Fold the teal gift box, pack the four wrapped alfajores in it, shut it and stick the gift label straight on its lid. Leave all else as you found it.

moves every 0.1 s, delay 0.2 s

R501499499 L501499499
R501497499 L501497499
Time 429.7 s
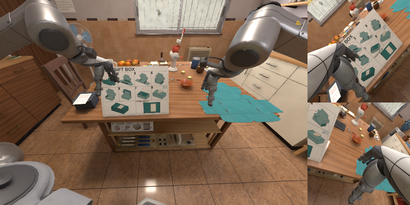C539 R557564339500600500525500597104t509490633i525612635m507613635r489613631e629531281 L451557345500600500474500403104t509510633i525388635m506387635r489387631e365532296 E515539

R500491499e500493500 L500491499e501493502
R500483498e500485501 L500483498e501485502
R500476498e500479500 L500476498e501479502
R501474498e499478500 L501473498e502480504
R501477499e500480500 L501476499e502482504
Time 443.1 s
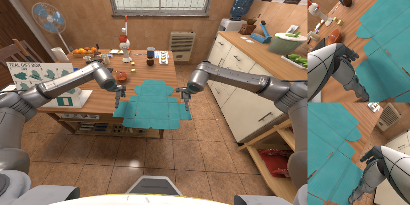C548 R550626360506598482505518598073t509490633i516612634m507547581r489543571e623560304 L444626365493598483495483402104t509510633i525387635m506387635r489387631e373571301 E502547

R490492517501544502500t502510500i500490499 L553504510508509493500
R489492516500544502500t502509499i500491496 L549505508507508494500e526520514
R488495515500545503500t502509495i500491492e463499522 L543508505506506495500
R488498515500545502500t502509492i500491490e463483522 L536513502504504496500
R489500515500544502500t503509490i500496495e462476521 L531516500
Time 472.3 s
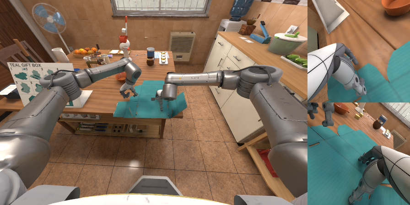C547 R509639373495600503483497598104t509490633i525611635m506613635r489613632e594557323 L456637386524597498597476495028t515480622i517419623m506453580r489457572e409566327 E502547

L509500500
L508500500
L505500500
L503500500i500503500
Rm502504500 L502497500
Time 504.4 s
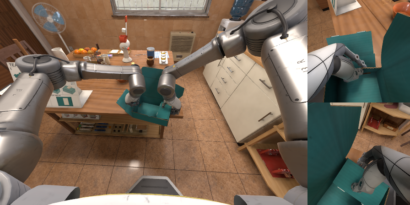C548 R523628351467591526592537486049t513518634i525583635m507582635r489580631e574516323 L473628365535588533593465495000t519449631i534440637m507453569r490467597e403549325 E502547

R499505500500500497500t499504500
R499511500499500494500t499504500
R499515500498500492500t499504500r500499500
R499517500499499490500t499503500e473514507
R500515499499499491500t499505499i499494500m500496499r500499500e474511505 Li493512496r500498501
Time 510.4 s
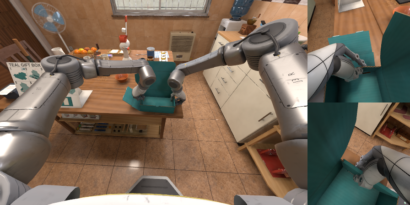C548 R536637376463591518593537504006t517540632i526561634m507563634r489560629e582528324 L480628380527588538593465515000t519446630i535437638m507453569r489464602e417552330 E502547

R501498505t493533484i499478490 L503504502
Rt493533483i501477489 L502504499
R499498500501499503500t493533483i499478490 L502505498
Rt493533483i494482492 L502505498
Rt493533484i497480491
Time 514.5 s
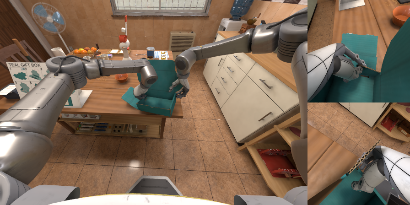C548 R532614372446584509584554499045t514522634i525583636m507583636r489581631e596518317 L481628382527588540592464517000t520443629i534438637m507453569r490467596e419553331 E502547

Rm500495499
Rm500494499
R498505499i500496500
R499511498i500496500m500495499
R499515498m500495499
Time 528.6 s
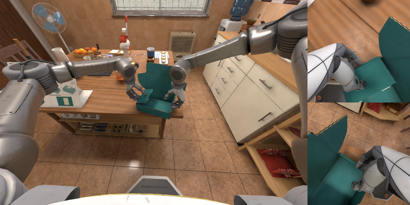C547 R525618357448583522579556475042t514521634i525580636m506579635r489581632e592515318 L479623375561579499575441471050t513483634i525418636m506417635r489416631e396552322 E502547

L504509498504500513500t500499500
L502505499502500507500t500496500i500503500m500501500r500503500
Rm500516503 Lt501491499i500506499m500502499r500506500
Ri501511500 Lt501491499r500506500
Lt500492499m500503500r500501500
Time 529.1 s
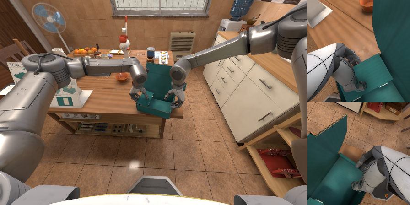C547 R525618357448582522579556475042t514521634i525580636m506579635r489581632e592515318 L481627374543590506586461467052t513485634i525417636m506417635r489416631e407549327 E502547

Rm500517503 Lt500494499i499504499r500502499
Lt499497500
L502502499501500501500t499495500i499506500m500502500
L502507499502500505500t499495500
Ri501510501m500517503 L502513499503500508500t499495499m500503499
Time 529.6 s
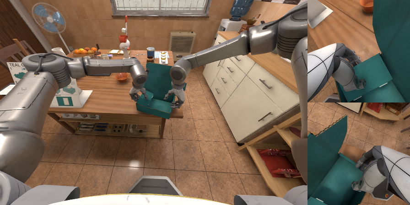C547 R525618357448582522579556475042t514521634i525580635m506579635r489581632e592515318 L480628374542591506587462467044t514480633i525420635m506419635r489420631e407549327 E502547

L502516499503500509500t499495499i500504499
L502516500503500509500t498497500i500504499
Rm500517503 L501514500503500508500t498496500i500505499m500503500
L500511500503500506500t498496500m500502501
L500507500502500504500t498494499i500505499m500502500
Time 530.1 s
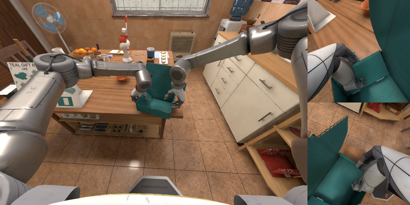C547 R525617357448582522579557475043t514521634i525581635m506580635r489581632e592515318 L480633374530595510590475465038t514477633i525423635m506422634r489422631e414550330 E502547

L499505500501500503500t498492499i500506500m500502500
Rm500518503 Lt498491498i500506499m500503499
Ri501509501 L499503500t498491498i499506499m500503500r500501500
L498502501t497491498i499508498m500503499
L498501501499500499500t497491499m500503500
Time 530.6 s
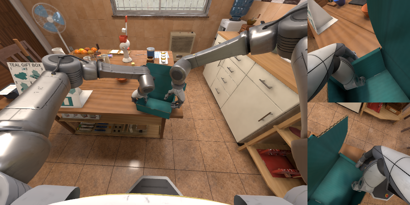C547 R525617357448582522579557475043t514521634i525581635m506580635r489581632e592515318 L479636375524596513592482465030t515472633i525427635m506425634r489422631e418551331 E502547

Rm501518503 L498501501498500497500t497491498i499507499m500503500r500501500
L498500501498500496500t497489497i499508499m500503500
L498500501499500496500t497487496i499508498m500504499r500501500
L497501501499500497500t497485496i499509498m500504499r500501500
L497500501499500497500t497484495i499509497r500502500
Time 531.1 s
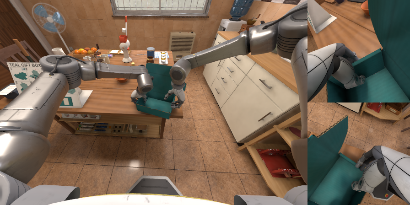C547 R525617357448582522579557475043t514521634i525581635m506580635r489581632e592515318 L478637375527596511591478465023t515470633i524431635m506430634r489423631e415551330 E502547

L497500501499500496500t497482495i500509498m500503500
L497500501498500496500t497480494i500509498r500502500
L497500501498500496500t497478493i499510497m500504499r500502500
Rm501519503 L498500501498500496500t497475492i498511497m500505498r500502500
L498499501498500496500t497474492r500502500
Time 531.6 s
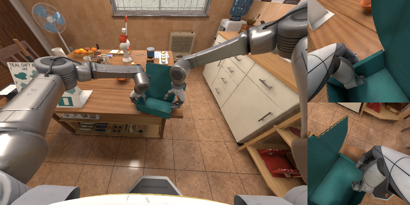C547 R524617357448582522579557475043t514521634i525580635m506580635r489581632e592515318 L478637375532594510590473465021t515470634i525434635m506432634r489425631e411552329 E502547

L499499500499500496500t497473491i499511497r500502500
L499499500499500495500t497472490i499512496m500505499r500502500
L499499500498500495500t497471489r500503500
L499499500498500496500t497470489i498514495m499507498
L500499500499500497500t497471489i497515495m499508497r500503500
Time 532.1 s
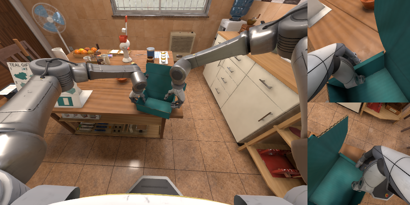C547 R524617357448582522579557475043t514521634i525580635m507580635r489581632e592515318 L477637375540592507587465467020t515469634i525435635m507433634r489429631e408553328 E502547

Lt496473490i497515495m499509497r500503499
Ri500508502 Lt496474489i497516494m500510496r500503499
Lt494479490i498517493m500510496r500503500
Ri500508501 Lt494476490i497518493m500512496
Lt494475489i497518493m499512495r500502500
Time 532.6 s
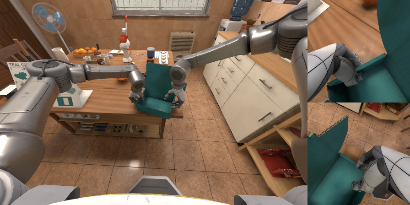C547 R525617357448582522579556475043t514521634i525580636m507580635r489581632e592515318 L477637375543590506586461467007t517459632i525437635m506435634r489433630e406554327 E502547

Lt494474488i497518493r500503499
Rm500519502 Lt494473487i497519492r500503499
Lt494472486m499512494
Ri501509500 Lt494471486
Ri501509500 Lt494470485i496520491m499513494r500503499
Rm501519503 Lt494469485
R501502498 L502499499500500501500t494468484i496521490m500514493
R503485494 L503499499502500507500t493468484i497522490
R507470491 L503498500504500511500t493468484i500522490
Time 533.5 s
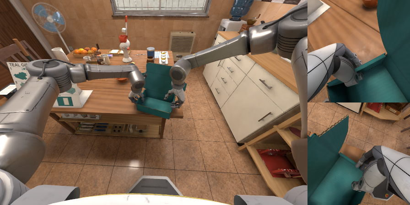C547 R525617357448582522579556475043t514521634i525580636m506580635r489581632e592515318 L477637376542590506587462467007t517460632i524438635m506436634r489436630e406554327 E502547

R511464489501497500500i500497500m500502500 L503497499504498511500t493466483i502523490m499512495
R514468487500493498500i499493499m499486498 L503498497503494509500t492470486i497517493m499510496
R519477487500489496500i499493500m499484498 L502499496501490505500t493465483m499511495r500503499
R523485488500486495500i500496500m500488498e516489485 L503500497500488502500t492469485
R525488488500485495500i500498500m500495499e516490485 L503501497500486500500t491474488i498514494m499509496r500502500
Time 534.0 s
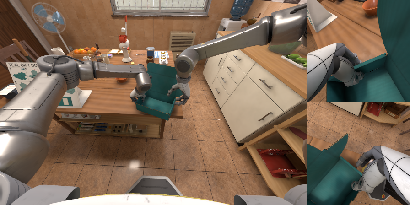C548 R529604352448583520580556479051t514521634i525584636m507592637r489581632e598507311 L477636375526596513593479469004t517460632i525441634m507439634r489437630e415551330 E502547

R525487487500485495500 L503500496500486500500t490477490i498512495m499508496r500501500
R525487487501485495500 L503499496500486500500t490477490
R525488487501485494500 L503500496500486500500t490477490r500502499
R525488487500485494500 L503500496500486500500t490477490
R524487487500485494500 L503500496500486500500t490477490
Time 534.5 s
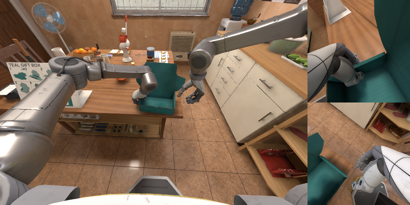C548 R542597345451587507587549503043t514521634i525580636m506581635r489581632e609501301 L479636374520596519598481492005t517460632i525440635m507438634r489437630e421553331 E502547

R525487487500485494500 L502499496500486500500t490477490
R525487487500485494500 L502499496500486500500t490477490
R524488486500485495500e516495478 L503500496500486500500t490476489m499510495
R524488486500486495500 L503500496500486500500t490476489
R524487486500485494500 L503500496500486500500t490476489
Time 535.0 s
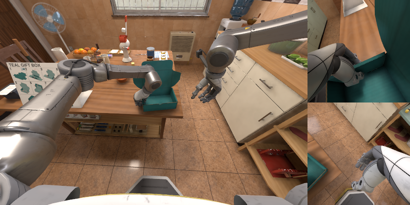C548 R555591339459591496588540526043t514522634i525580636m506581635r489581632e619498290 L480636373515596523597481516005t517460632i525440635m507438634r489437630e426556332 E502547

R524487487501485494500 L502499497500486499500t490476490
R524488487500485494500 L502500496500486499500t490475490
R524488487500485494500 L503500496500487500500t490475490
R524487486500485494500 L503499497500487500500t490475489e511499501
R520489487500488495500 L502499497500488500500t491474488i498513495m500510495e509494501
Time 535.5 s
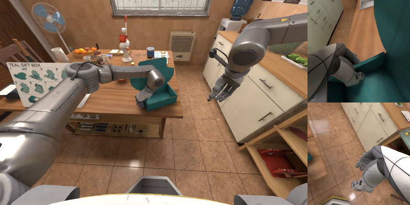C548 R571584331472595486579531552043t514522634i525580636m506581635r489581632e629498275 L481636371508596527588481543005t517460632i525440635m506439634r489437630e430559332 E502547

R511493493500493497500 L501500497500493500500t491472487m500511495r500502499
L499500499t490475489i498512495m499510495
Lt490476489
L498499500500500499500t490475489i497511496m499510495
Lt490475489
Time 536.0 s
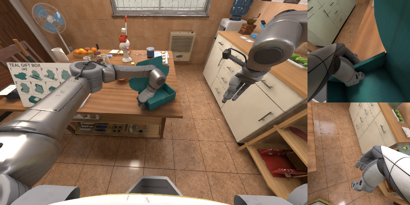C547 R579580327481597482571526566043t514522634i525580636m506581635r489581632e635500265 L482636370502596527580482557004t517460633i526440635m507439634r489437630e433558333 E502547

Lt491474489
L499499498t492470486i497514494m499512494
R498499499 L498500498t493466483i496517492m499513493r500503499
L498500498t492469486i497515494m499512494r500502499
Lt493466483i497517492m499513493r500503499
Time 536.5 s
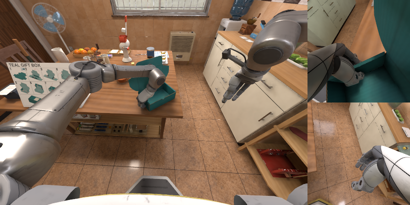C548 R579580327481597482571526566043t514522634i525580636m506581635r489581632e635500265 L482636370503596527580481557005t517460633i526440635m507439634r489437630e433558333 E502547

L499499499t494464481i497518491
Lt499468485i496516493
Lt496484494i496507497m500506497r500501500
Lt500499500i499499500m501500500r500499500
Lt500500499i499499500m500499500
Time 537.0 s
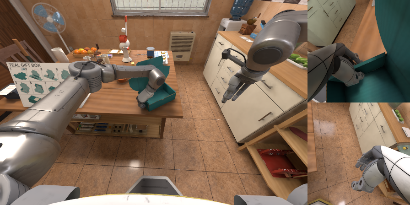C548 R579580327481597482571526566043t514522634i525580636m506581635r489581632e635499266 L482636370503596527580481557004t517461633i528442634m505439634r489438630e433558333 E502547

Lt500500499i500499500m500499500r500499500
Lt500500499i499499500m500499500r500499500
Lt500501500i500498500m500498500r500498500
Lt499504500i500493500m500494500r500494500
Lt498510501i500488501m500490501r500489501
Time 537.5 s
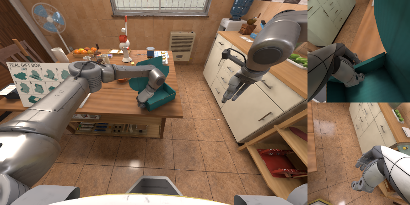C548 R579580327481597482571526566043t514522634i525580636m506581635r489581632e635499266 L482636370503596527580481557009t516464633i526439635m506437634r489437630e433558333 E502547

Lt498512501i499487501m500488501r500487501
Lt498511501i499488500m500488501r500487501
Lt499506500m500493500r500492501
Lr500497501
Lt500501500r500501500
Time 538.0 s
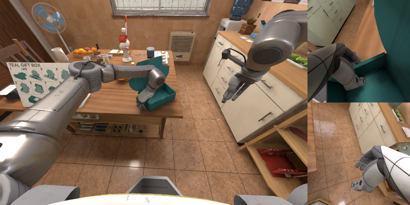C548 R579580327481597482571526566043t514522634i525580636m506581635r489581632e635499266 L482636370503596527580481557037t514476634i526424636m506423635r489421631e433558333 E502547

hold
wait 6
L499488499
L499473499e498482501
L499464499e501470502
R499499498e499498502 L499463499e501468501
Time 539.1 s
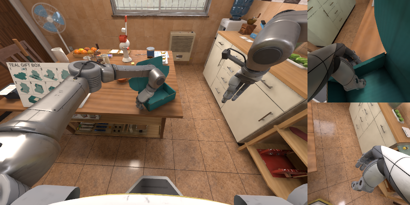C548 R579580327481597482571526566043t514522634i525580636m506581635r489581632e635499265 L482635370503596527580481557043t514479634i525420635m506420635r489419631e432557333 E502547

L501467499501500497500e496471499
L503474498502501492500e489478498
L505482498503501486500e478487496
L507490498505502481500e471497495
L509495498506502478500e465506493
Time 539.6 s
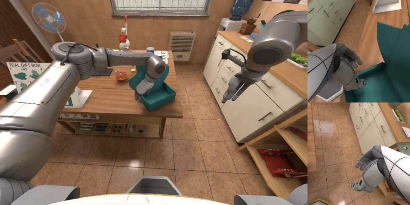C548 R579580327481597482571526566043t514522634i525580636m506581635r489581632e635499266 L483618370507595529580477556043t514479634i525420635m506420635r489419631e429541333 E502547

L511496497506502477500
L508497497505502483500
L503498498
hold
L500499500500500499500
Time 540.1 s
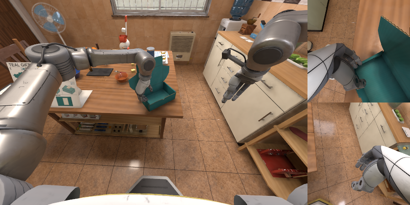C548 R579580327481597482571526566043t514522634i525580636m506581635r489581632e635499265 L490613370541583538567444549043t514479634i525420635m506420635r489419631e413542329 E502547

hold
hold
L499504498500503500500
L499511498500507499500
L499513499500506499500
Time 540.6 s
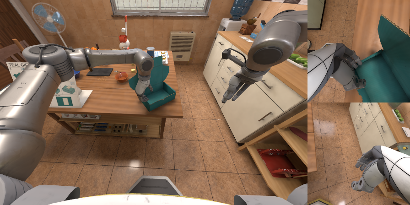C548 R579580327481597482571526566043t514522634i525580636m506581635r489581632e635499265 L490613370543582538566443549043t514479634i525420635m506420635r489419631e412543329 E502547

L499511499500503500500
L499510499
L500512499m501497501
L501511500i499495501m501494502
Lm501492503
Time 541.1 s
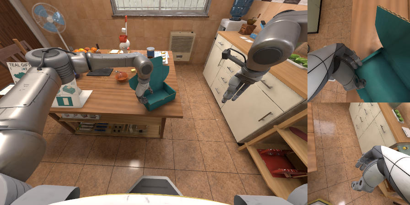C547 R579580327481597482571526566043t514522634i525580636m506581635r489581632e635499266 L490618369546582534569443544040t514479634i525423635m506423634r489419631e412545329 E502547

L501509501501500499500i499491502m501490504r499496501
Li500490502m501489504r499495502
Li500489502m501488504
Li500488502m501487504r499495502
L501510500m501486504r499494502
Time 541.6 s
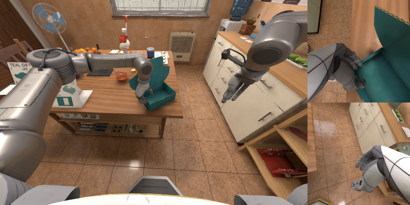C547 R579580328481597482571526566043t514522634i525580636m506581635r489581632e635499267 L490619370546582534569443544038t514479634i524425634m506426633r489422630e412546330 E502547

L501510500i500487501m502485504
L500498499i500486501m502484504
L497478498501501500500i501486501m502483504r499494501
R497500499501497500500 L486469492502505502500i501490501m501486503r500498500
R495501496503495499500 L472471482502511504500i500503500m499503500r501503499
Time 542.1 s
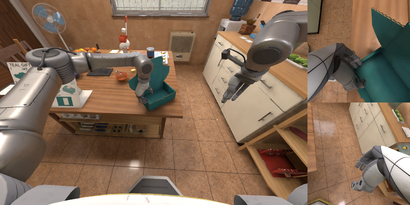C547 R579580327481597482571526566043t514522634i525580636m506581635r489581632e635499266 L490617370546582534570443544043t514479634i524419635m507421635r488418632e412545330 E502547

R494503494503493498500 L461481474501516507500i500508499m499510498
R493504495503492498500 L456488472501518508500i500508499m499510497
R493505497503492498500 L455491472501519509500
R494505498503492498500 L454492472501520510500i500502500
R494505497503492498500 L454492471500520510500m500501500
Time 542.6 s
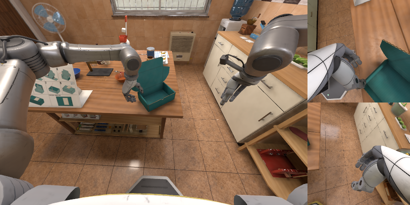C547 R578582326485598484564522573043t514522634i525580636m506581635r489581632e636500266 L475606360545586526582449526045t514479634i525418635m507417636r489418632e398535323 E502547

R494505496504492499500 L454492470500519510500
R494505496504492499500 L454492470500519510500
R495505496503492498500 L455492471500519509500e469485467
R495505496503492498500 L455492471500519509500
R495505497503492498500 L454492471501519510500
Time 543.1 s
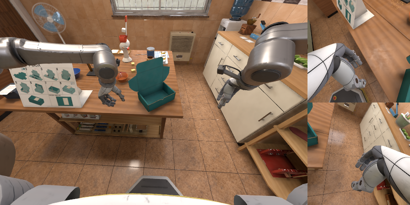C547 R575585325490599489552515584043t514522634i525580636m506581635r489581632e636500266 L448602343535593512593466489043t514479634i525420635m506420635r489419632e379528308 E502547

R494505496503492498500 L455492471501519510500
R495505496503492498500 L456492471500519510500
R495505496503492499500e498498502 L456493470500519510500
R495505497503492499500 L456493470501519509500
R495505496504492498500 L456492470501519509500
